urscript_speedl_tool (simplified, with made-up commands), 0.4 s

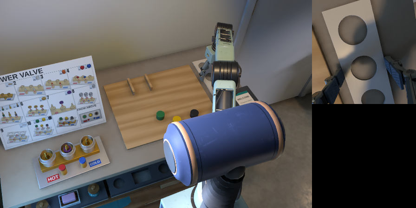R 332 1175 1096, 0 100 0, 94 0 35, 89. Base. Camera 1193, 4 79 61, 100 -5 0

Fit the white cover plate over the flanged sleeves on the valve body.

speedl(in_tool([0.000, 0.000, -0.033, 0.00, 0.00, -0.04]), a=5)
rq_move(109)
set_base([0.000, 0.000, 0.000])
